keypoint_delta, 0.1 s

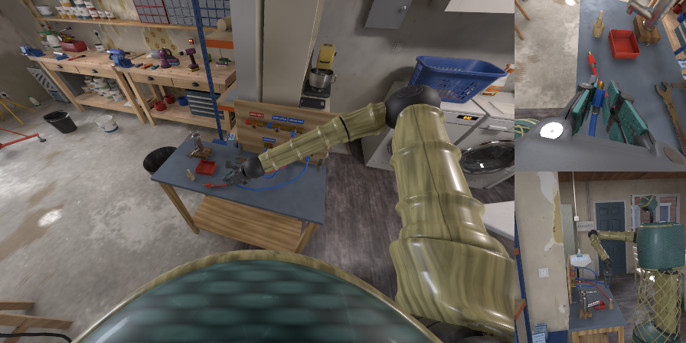R -138 655 528, -57 75 35, 52 0 85, 19. Head 0 49. Camera 1623, 0 75 66, 100 0 0

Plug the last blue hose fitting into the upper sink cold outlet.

R500474496522500539508500503 E501500
